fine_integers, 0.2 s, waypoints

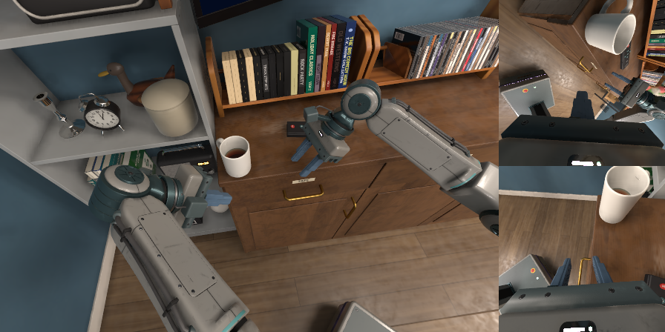R 616 -255 65, 30 45 -84, 83 -55 0, 41. L 687 -50 123, -31 -61 -73, -1 -76 65, 0. Camera 478 76 577, 39 -41 -83, -79 -61 -8
61576,-25493,6522,-24530,-13141,-7254,4089,68746,-4995,12308,24160,-1539,-3743,0

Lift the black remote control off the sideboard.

61581,-25518,6571,-24507,-13132,-7265,4089,68733,-4997,12310,24166,-1536,-3740,0
